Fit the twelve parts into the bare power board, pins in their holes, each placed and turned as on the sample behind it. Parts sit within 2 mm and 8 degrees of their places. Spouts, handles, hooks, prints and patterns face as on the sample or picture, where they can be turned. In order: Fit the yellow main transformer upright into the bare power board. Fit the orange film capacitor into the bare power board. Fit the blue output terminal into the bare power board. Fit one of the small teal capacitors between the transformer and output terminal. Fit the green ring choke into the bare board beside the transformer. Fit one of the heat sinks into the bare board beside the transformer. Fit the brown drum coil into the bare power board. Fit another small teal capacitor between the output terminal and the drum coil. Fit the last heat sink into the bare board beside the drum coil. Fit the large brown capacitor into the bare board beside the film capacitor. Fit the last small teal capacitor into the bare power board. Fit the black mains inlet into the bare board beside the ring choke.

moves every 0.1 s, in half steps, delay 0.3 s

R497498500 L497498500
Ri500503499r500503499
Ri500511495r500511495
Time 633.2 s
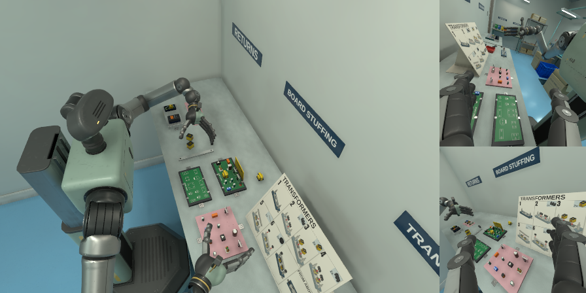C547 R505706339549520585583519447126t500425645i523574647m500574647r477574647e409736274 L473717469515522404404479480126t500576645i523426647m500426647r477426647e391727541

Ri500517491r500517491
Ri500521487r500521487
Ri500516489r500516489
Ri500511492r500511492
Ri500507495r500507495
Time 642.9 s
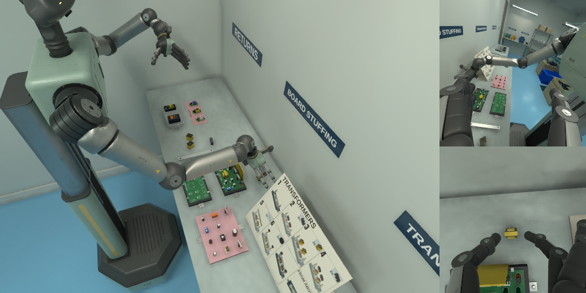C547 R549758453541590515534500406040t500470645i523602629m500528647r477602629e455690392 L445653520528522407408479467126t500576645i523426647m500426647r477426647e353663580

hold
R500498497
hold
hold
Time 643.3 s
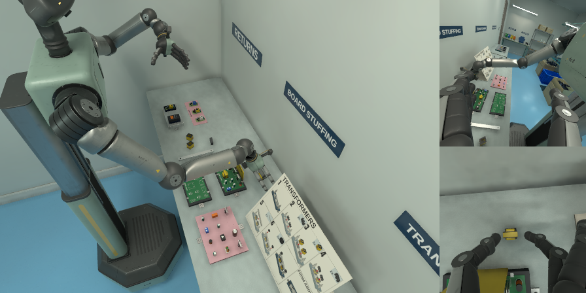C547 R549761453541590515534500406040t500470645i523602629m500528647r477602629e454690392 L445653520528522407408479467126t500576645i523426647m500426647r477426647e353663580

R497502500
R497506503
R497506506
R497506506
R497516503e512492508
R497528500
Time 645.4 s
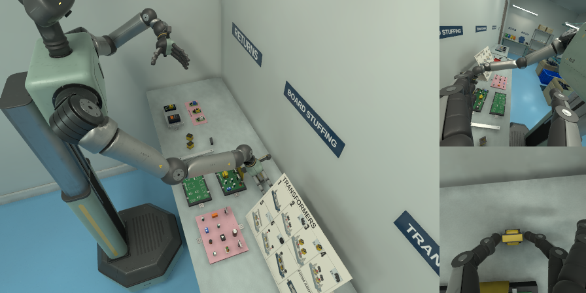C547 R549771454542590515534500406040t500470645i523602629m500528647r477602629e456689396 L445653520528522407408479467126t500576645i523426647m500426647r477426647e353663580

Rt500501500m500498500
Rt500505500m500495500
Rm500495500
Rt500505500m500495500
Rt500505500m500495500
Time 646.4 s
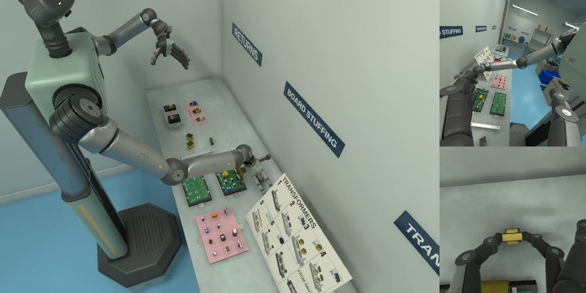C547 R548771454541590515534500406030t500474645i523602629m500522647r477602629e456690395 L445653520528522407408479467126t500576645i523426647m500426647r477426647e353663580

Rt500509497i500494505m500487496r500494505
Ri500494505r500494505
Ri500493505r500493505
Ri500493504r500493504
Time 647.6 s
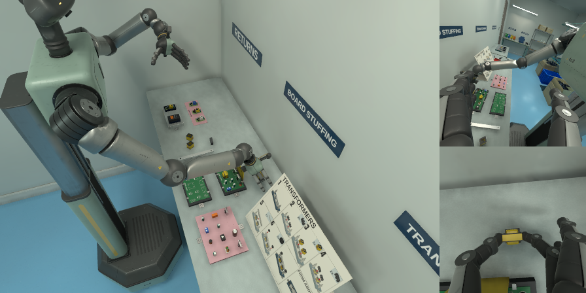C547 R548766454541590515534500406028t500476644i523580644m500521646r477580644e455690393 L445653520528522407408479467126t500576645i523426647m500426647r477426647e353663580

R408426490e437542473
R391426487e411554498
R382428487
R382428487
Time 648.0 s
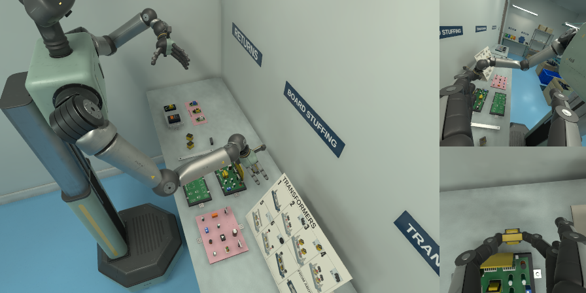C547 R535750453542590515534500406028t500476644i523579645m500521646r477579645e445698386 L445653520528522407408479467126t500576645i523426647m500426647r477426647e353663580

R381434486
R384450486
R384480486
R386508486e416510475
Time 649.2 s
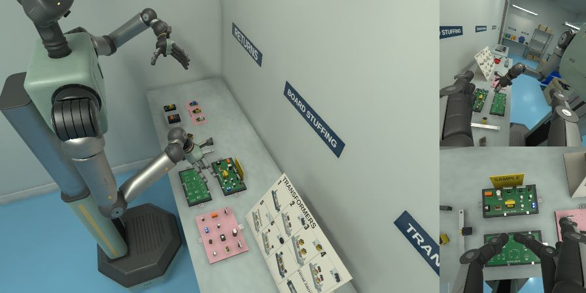C547 R480739447542590514533500406010t500483644i523591638m500511645r477591638e403710375 L445653520528522407408479467126t500576645i523426647m500426647r477426647e353663580

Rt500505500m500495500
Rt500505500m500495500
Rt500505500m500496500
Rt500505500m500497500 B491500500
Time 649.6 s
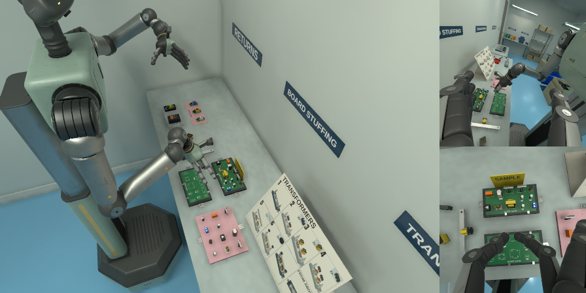C547 R480739447541590515533500406004t500486645i523602629m500508646r477602629e402710375 L445653520528522407408479467126t500576645i523426647m500426647r477426647e353663580

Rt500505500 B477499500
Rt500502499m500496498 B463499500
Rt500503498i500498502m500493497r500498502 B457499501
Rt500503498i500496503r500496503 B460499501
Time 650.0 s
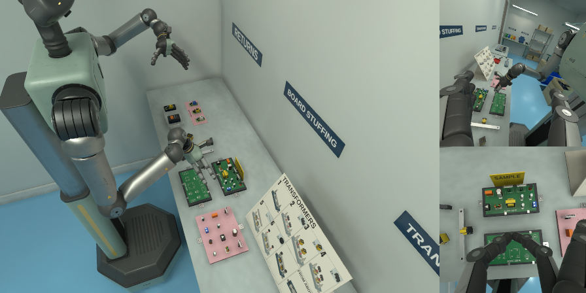C547 R478740446541590514533500406000t500491645i523603629m500506647r477603629e398710373 L443654519528521406408478467126t500576645i523426647m500426647r477426647e349663578

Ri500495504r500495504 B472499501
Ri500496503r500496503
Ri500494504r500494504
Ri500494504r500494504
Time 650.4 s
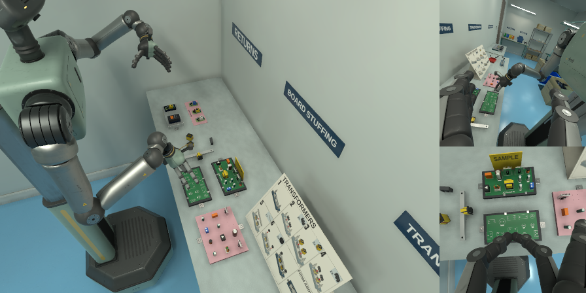C547 R458738439542589515533500406000t500491645i523599633m500505647r477599633e383710368 L422652512529522407408480467126t500576645i523426647m500426647r477426647e333663572

Ri500495504r500495504
Rm500495498
hold
Rt500503499
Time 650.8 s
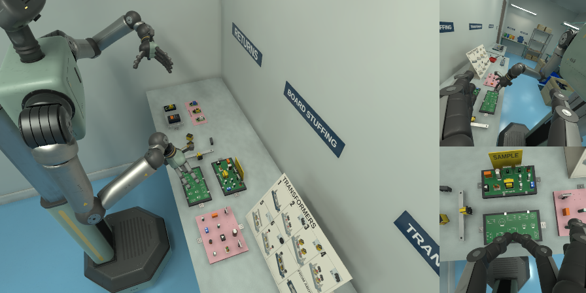C547 R463740441541590514533500406000t500491645i523593637m500505647r477593637e384710368 L428654514528521407408478467126t500576645i523426647m500426647r477426647e334663573

hold
hold
Rt500502499
Ri500500499r500500499 Li500499500r500499500
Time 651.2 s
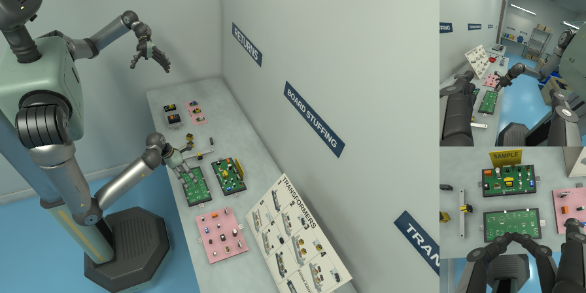C547 R460739440541590515533500406000t500491645i523591638m500505647r477591638e383710368 L425653513529522407408479467126t500576645i523426647m500426647r477426647e333663572

Li500494497r500494497
Ri500499500m500496498r500499500 Li500484492r500484492
Li500480488r500480488
Li500482489r500482489
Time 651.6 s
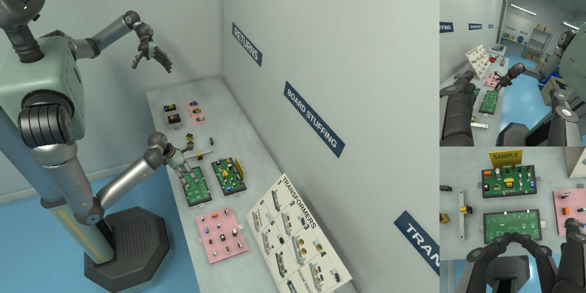C547 R461739440541590515533500406000t500490645i523591638m500505647r477591638e383710368 L426653513529522407408479467126t500576645i523424646m500426647r477424646e333663572

Li500487491r500487491
Li500491493r500491493
hold
hold
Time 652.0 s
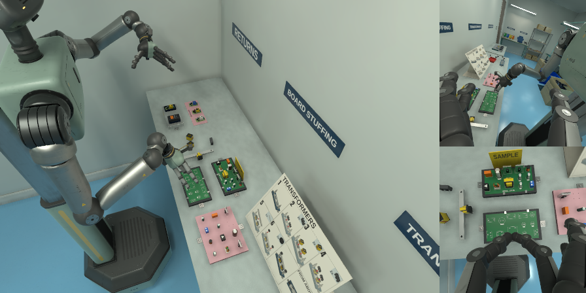C547 R461739440541590515533500406000t500490645i523590638m500505646r477590638e383710368 L425653513529522407408479467126t500576645i523404635m500426647r477404635e333663572

L500498494503500500500t500497500m500503500
L504502493507500501500t500494500m500506500e503478511
L514512488513502504500t500491500m500509500e510462518
L522524485520502505500t500490500m500510500e525462518
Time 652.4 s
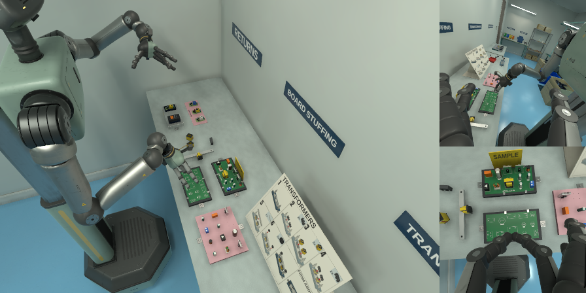C547 R461739440541590515533500406000t500490645i523590638m500505646r477590638e383710368 L426653513529522407408479467126t500575645i523398629m500427647r477398629e334663572

L529542481526502505500t500490500m500510500e534462516
L531560479528502505500t500492500m500510500e543474510
L532568481530500506500t500493500m500511500e547482506
L532570481528500508500t500494500m500511500e551482504
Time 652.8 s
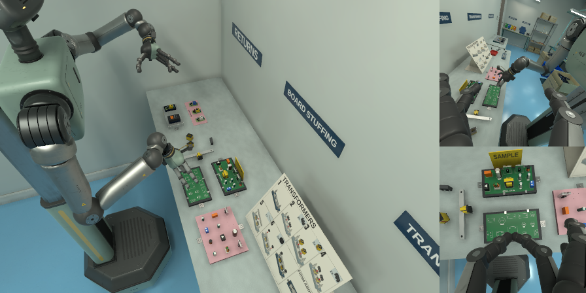C547 R461739440541590515533500406000t500490645i523590638m500505646r477590638e383710368 L429657511527533409408480466110t500565645i523398629m500437647r477398629e336657575

Rt500502498 L533572479530502506500t500494499m500511500e554482501
L532572478528502505500t500493499m500511500e557484499
Rm500497498 L532572478530502506500t500492499m500511500e561486494
Rt500502499 L532572478530502506500t500492500m500512500e566486491
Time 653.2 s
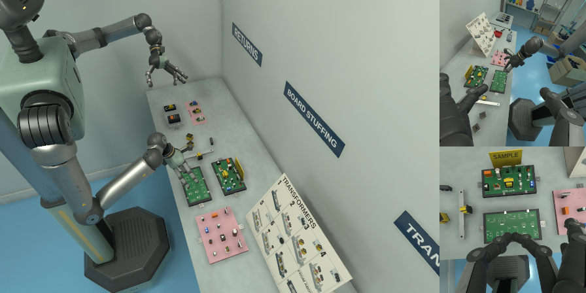C547 R461739440541590515533500406000t500490645i523590638m500505646r477590638e383710368 L438675507523555420409484463087t500556646i523398629m500452647r477398629e349651577

L532572478530502506500t500491500m500512500e568488487
L532572478530500506500t500491500m500512500e567488484
L532572478530500506500t500491500m500505500e570492478
L532572478530502506500t500491500m500505500e576492473
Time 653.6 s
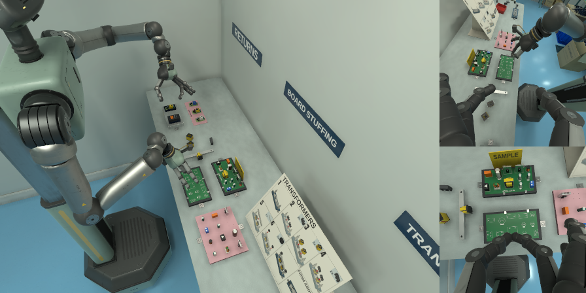C547 R461739440541590515533500406000t500490644i523590638m500505646r477590638e383710368 L445692503518572433409487461065t500548645i523398629m500465647r477398629e363648575

L532572478530502506500t500490500m500504500e580492465
L532572478530502506500t500489500e578490461
L532574478530502506500t500492500m500501500e581494453
L533572479530502506500t500494499i500501501m500510497r500501501
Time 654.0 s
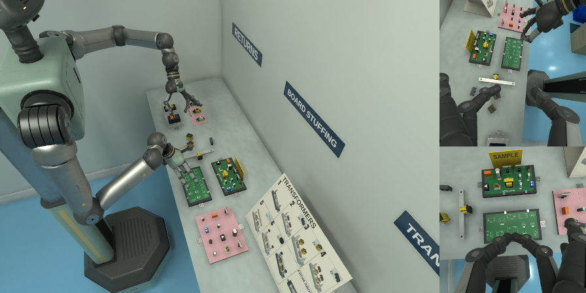C547 R461739440541590515533500406000t500490644i523590638m500505646r477590638e383710368 L453709499513586450409491460047t500538645i523398629m500473647r477398629e379646570

L532572478528502508500t500499500i500499500m500500499r500499500
L532574478528502508500t500497500m500499500
L533574477530502506500t500495499i500501501m500503499r500501501
L533574477530502506500t500490497i500504503m500513496r500504503
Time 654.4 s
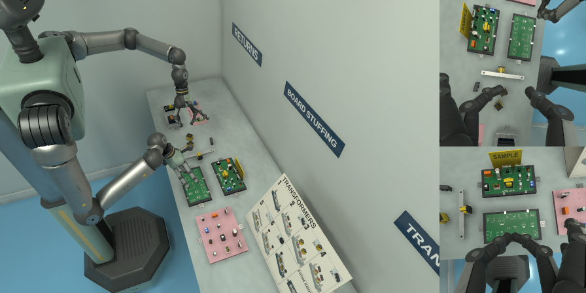C547 R461739440541590515533500406000t500490644i523590638m500505646r477590638e383710368 L460725495507595470408494460034t500530645i523398629m500479645r477398629e396647558

L532574478528502505500t500498500i500499499m500498501r500499499
L529574481527502504500i500497497r500497497
L524574484521500504500i500497498r500497498
L517572488516500504500i500496496r500496496
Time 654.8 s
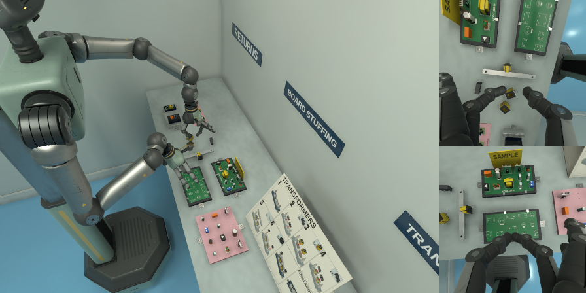C547 R461739440541590515533500406000t500490644i523590638m500505646r477590638e383710368 L467740491502599488408497461023t500525644i523401633m500484644r477401633e408650544

L507566493i500497497r500497497e515522437
L501554499504500498500i500498498r500498498
L499536501
L496518502
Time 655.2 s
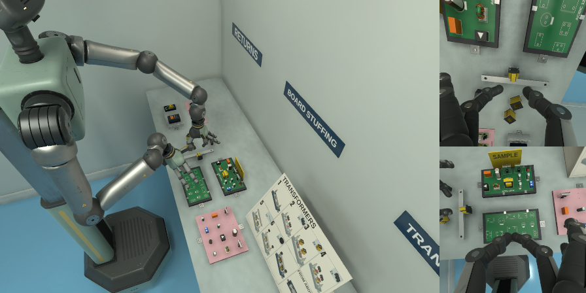C547 R461739440541590515533500406000t500490644i523590638m500505646r477590638e383710368 L472757488498600502408499461033t500527645i523399630m500476647r477399630e416655524

hold
hold
hold
hold
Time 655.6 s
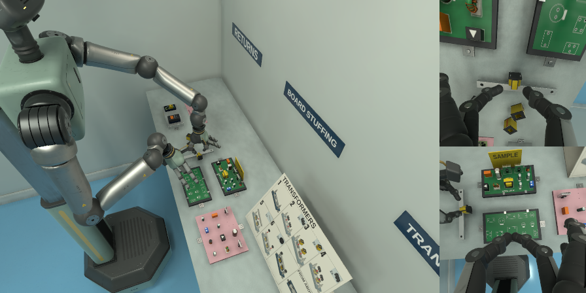C547 R461739440541590515533500406000t500490644i523590638m500505646r477590638e383709368 L472764489498600504408500461034t500527645i523397629m500475647r477397629e417658519

hold
L496498499
L494496500
hold
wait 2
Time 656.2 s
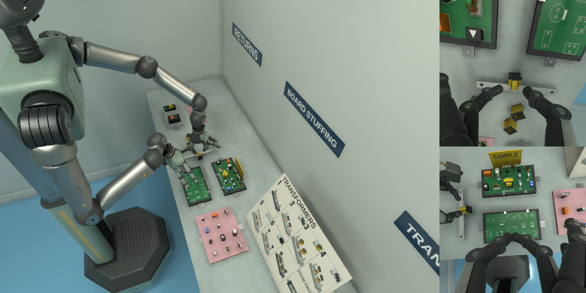C547 R461739440541590515533500406000t500490644i523590638m500505646r477590638e383709368 L472764489498600504408500461034t500527645i523397629m500475647r477397629e417658519

L494504497
Rm500496499 L491512497
L493520499
L494526500
L497530500
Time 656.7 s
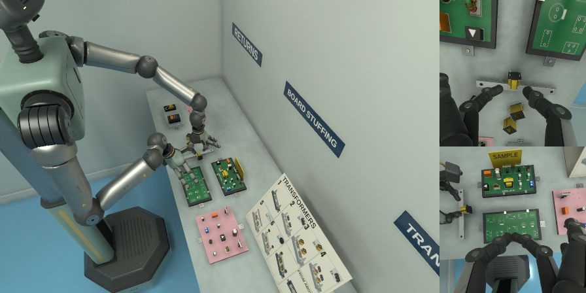C547 R461739440541590515533500406000t500490644i523590638m500505646r477590638e383709368 L472764488498600504408500461034t500527645i523397629m500475647r477397629e416659519

L499530501499500499500
L497522500
L497514500
hold
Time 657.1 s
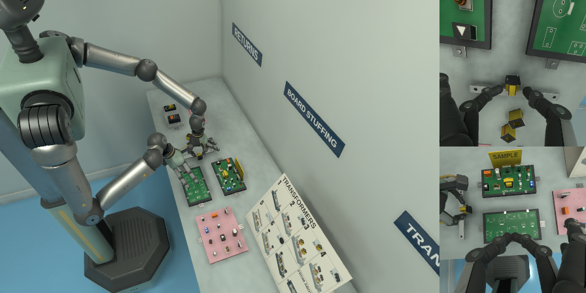C547 R461739440541590515533500406000t500490644i523590638m500504646r477590638e383709368 L471770488498600504408500461034t500527645i523397629m500475647r477397629e416662516

hold
hold
Lt500497500m500504500
Lt500495500m500505500
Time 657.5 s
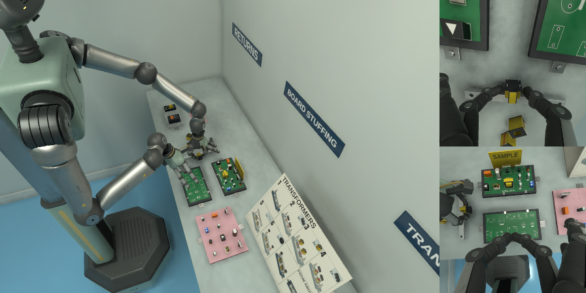C547 R461739440541590515533500406000t500490644i523590638m500504646r477590638e383709368 L471773488499600503408500461034t500527645i523397629m500475647r477397629e415664515

Lm500505500
Lt500495500m500505500
Lt500496500m500505500
Lt500499500m500502499
Lt500497499i500502501m500506498r500502501
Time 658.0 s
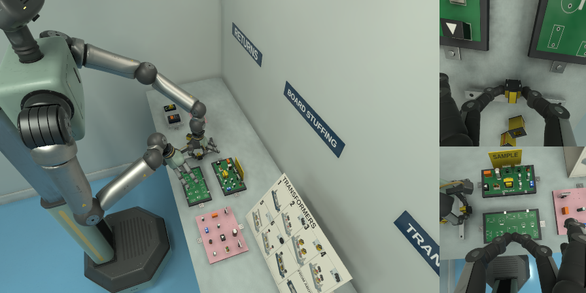C547 R461739440541590515533500406000t500490644i523590638m500504646r477590638e383709368 L471773488499600503408500461026t500523645i523397629m500479647r477397629e415664515

Lt500494498i500506505m500511496r500506505
Lt500492497i500506505m500513495r500506505
Li500506505r500506505
Lt500491497i500506505m500513495r500506505
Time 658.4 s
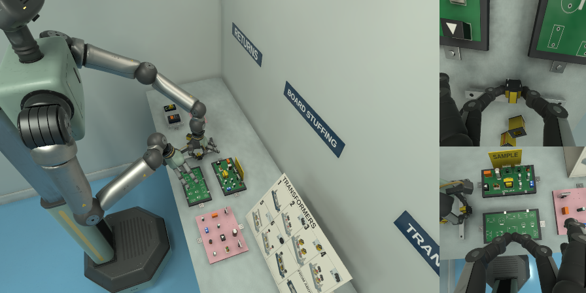C547 R461739440541590515533500406000t500490644i523590638m500504646r477590638e383709368 L471773488499600503408500461022t500522645i523400631m500482647r477400631e415664515

Li500507505r500507505
Rm500497498 Li500507504r500507504
L497498500i500507504r500507504
Li500507504r500507504
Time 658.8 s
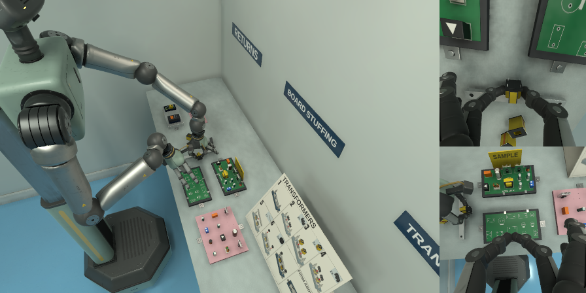C547 R461739440541590515533500406000t500490644i523590638m500504646r477590638e383709368 L471773488499600503408500461021t500521645i523407637m500482646r477407637e415664515

Rm500497499 L497496500i500507504r500507504
L499490499i500507504m500513496r500507504
L500478497i500507503r500507503
L498466496
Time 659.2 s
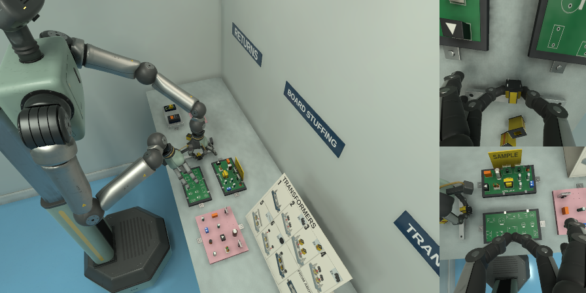C547 R461739440541590515533500406000t500490644i523590638m500505646r477590638e383709368 L471773488499600503408500461021t500521645i523416642m500482646r477416642e415664515

L499450499
L497438500
L497430500
L499430499e510462521
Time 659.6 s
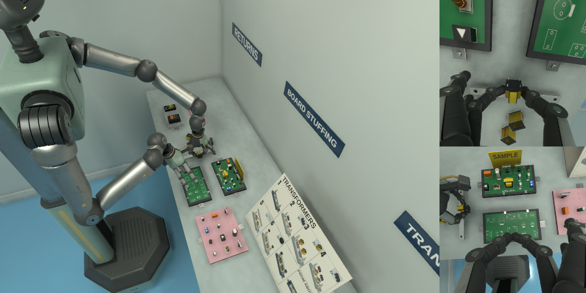C547 R461739440541590515533500406000t500490644i523590638m500505646r477590638e383709368 L471767487499600503408500461021t500521645i523423645m500482647r477423645e416661518

L497438500
L497450500
L497468500
hold
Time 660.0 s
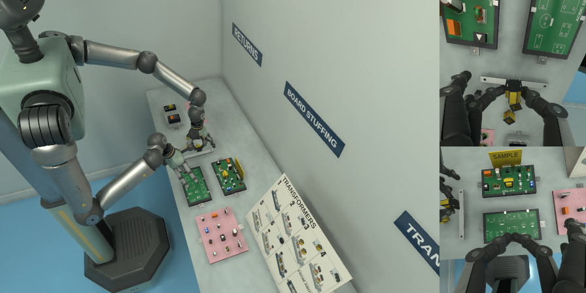C547 R461739440541590515533500406000t500490644i523590638m500505646r477590638e383710368 L472752487499600503408500461021t500521645i523423645m500482647r477423645e417653525

hold
hold
L497498500
Rt500500499i500502499m500499499r500502499 L497498500500498500500
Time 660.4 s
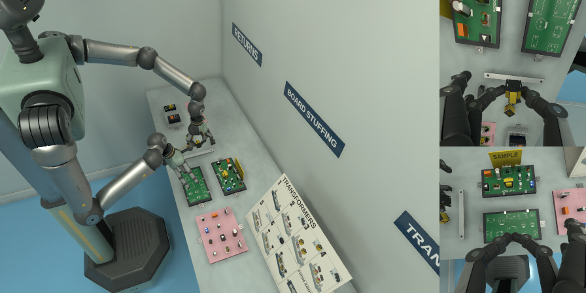C547 R461739440541590515533500406000t500490644i523590638m500505646r477590638e383710368 L472748488499600503408500461021t500521645i523423645m500482647r477423645e417651526

R497498500503498497500t500491501i500506496m500510501r500506496 L496496499498494496500
R499498504507494496500t500481501i500510493m500521501r500510493 L496496499496484490500
R500498508513488493500t500480501i500509493m500524501r500509493e517486442 L494496497491472483500
R500498511517484488500i500507494m500517500r500507494e532470411 L494494494487462476500
R500500511519482485500e540460397 L494494494484454474500
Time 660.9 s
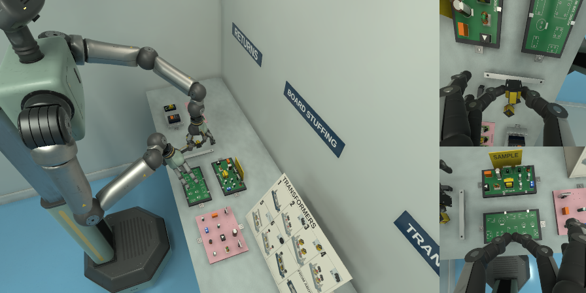C547 R461739440542589517534501406005t500486644i523594636m500509646r477594636e384709365 L471748487501600502410502457021t500521645i523423645m500482647r477423645e416652529

R500500511521482484500t500497500m500503500e529460412 L494492492478454474500
R503500511522482482500e515464429 L494494489475454474500e421574549
R502500513522482482500e507468443 L494494492472454474500e400606532
R500500511521482484500t500501500m500499500 L494496497470456477500e397598521
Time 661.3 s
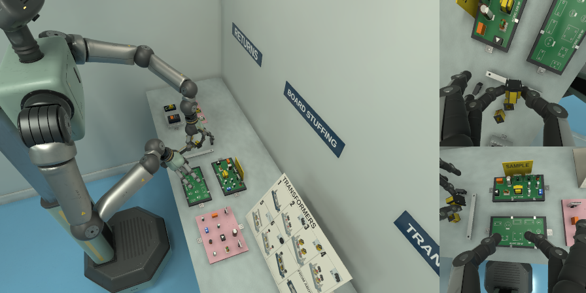C547 R462739443546583532546509411042t500470645i523602629m500529647r477602629e391701345 L471747486519598494427510432021t500521645i523423645m500482647r477423645e406658542

R502500513521482481500 L494494497468456478500e400578518
R502500513521484481500 L494494494465458478500e404566511
R502502510521484481500 L496494493463458478500e397570498
R503500511521484481500 L497494492461460480500e392572480
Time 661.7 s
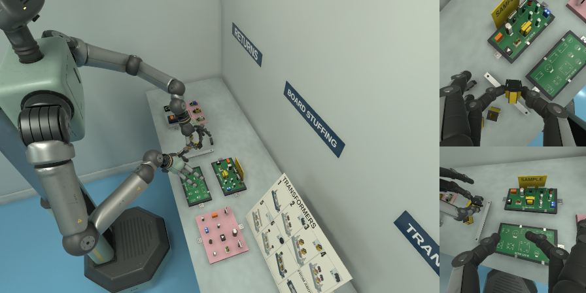C547 R463739445550572549557516419042t500469645i523603629m500529647r477603629e391696337 L471746484537592485453505412021t500521645i523423645m500482647r477423645e389674547

R503502511521486481500 L496494490460462481500e392570463
R502502513521486481500 L497494492457466481500e397566449
R502502513521486481500 L497496492454466481500e399564432
R502502513519486480500 L497496492453466483500e406558416
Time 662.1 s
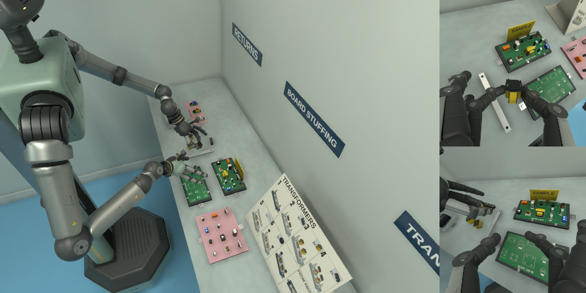C547 R464739449552554567570519431041t500470645i523603629m500529647r477603629e388694332 L471745483558578476485481403021t500521645i523423645m500482647r477423645e362693544

R503502514519486480500 L497494492451470484500e421544417
R503502514521486478500 L497496492450474486500e436534420
R503502514521488478500 L497496492450476486500e448526418
R503502514521488481500 L497496492449478487500e458522411
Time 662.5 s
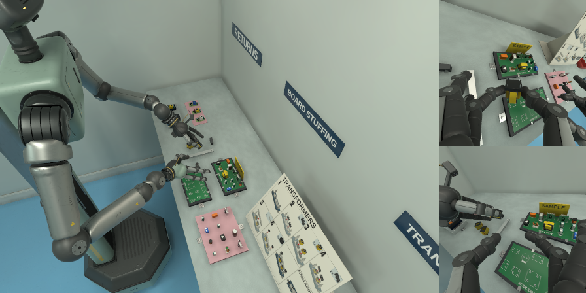C547 R465740452550535579579517442041t500470645i523603629m500529647r477603629e388694333 L471744481574560468505449414021t500521645i523423645m500482647r477423645e342705528

R503500514522488480500 L497496492446480487500e469518405
R503502514521490478500 L497496492445482489500e485514400
R503502514521490478500 L498496493445486489500e500510398
R503502514521490478500 L498498493442490489500e517504403
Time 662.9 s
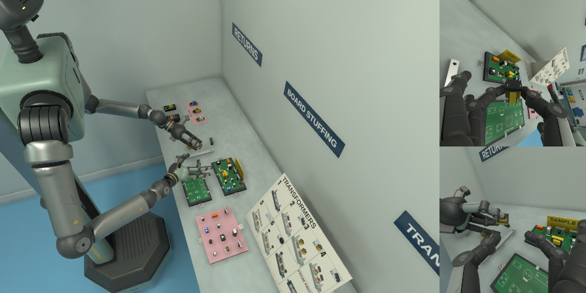C547 R466740455547517587586513451041t500470645i523603629m500529647r477603629e389696336 L471743480583541464511423437021t500521645i523423645m500482647r477423645e334709514

R503502514519492480500 L498496493443492490500e525500427
R503502514518492481500 L498496493450496491500
R500500511514494485500 L497496494460498493500
R500500508508496491500 L499496499476500496500
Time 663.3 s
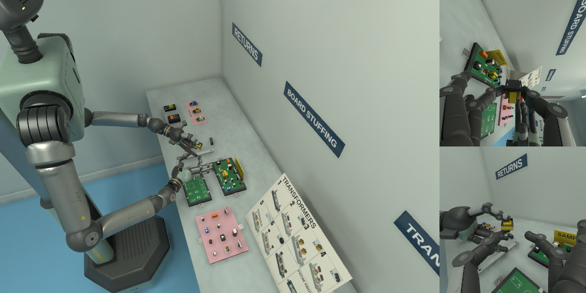C547 R467740458540493591592505460041t500470645i523603629m500529647r477603629e393701345 L470742478591515461508402482021t500521644i523423645m500482647r477423645e335711489

R499498504504498496500 L499498499489500497500
L497498500
R497498500
hold
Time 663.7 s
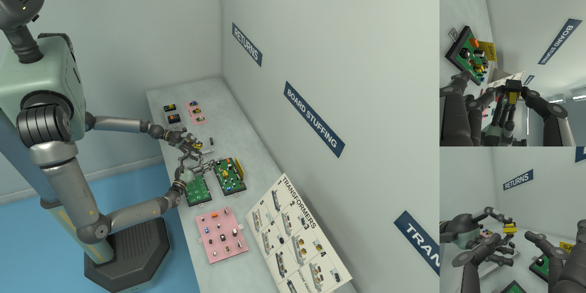C547 R467741460535481592593500464041t500470645i523603629m500529647r477603629e396702350 L471741477592501460504400507021t500521644i523423645m500482647r477423645e338711487

hold
hold
hold
R497498503 L499500501
hold
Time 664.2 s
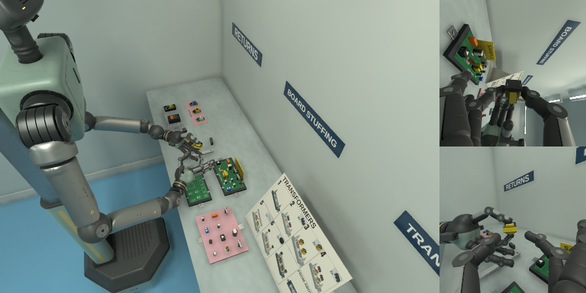C547 R467741460535481592593500464041t500470645i523603629m500529647r477603629e396702350 L471741477592500460504400508021t500521644i523423645m500482647r477423645e337711487

hold
L497498500
hold
R497498503
R496498516501500499500
R496498527
R499498530
R503500525
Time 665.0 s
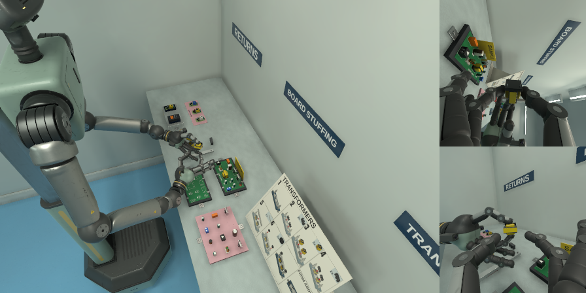C547 R467740461535481592593500464041t500470645i523603629m500529647r477603629e397703351 L471742477592500460504400508021t500521644i523423645m500482647r477423645e338711488

R503500520
R503500511
hold
hold
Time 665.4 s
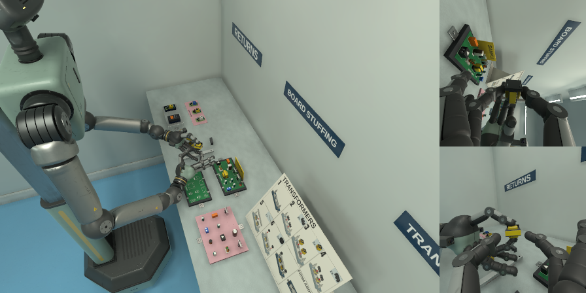C547 R468740467535480592593499464041t500470645i523603629m500529647r477603629e398704355 L471742477592500460504400508021t500521644i523423645m500482647r477423645e338711488

hold
R497498500
hold
R499498504
R500498508
R503500514
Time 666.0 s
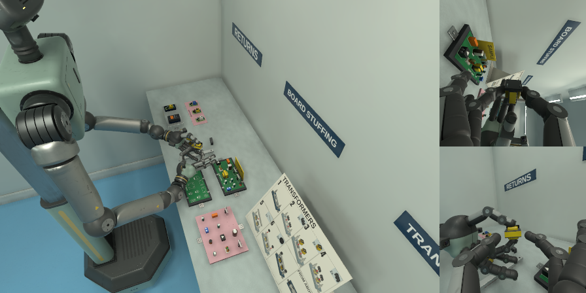C547 R468741468535480592593499464041t500470645i523603629m500529647r477603629e398704356 L471742477592500460504400508021t500521644i523423645m500482647r477423645e338711488

R506500517
R505498518
R505500515
R502500513
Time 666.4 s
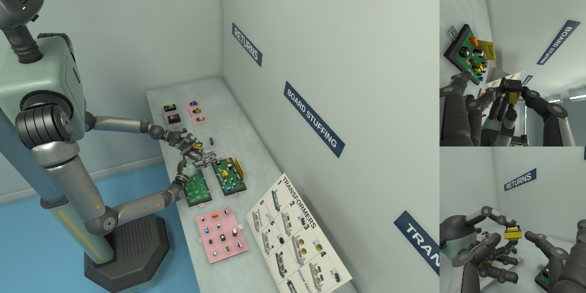C547 R469741471535480592593500464041t500470645i523603629m500529647r477603629e399705358 L471742477592500460504400508021t500521644i523423645m500482647r477423645e338711488

R500498508
hold
hold
hold
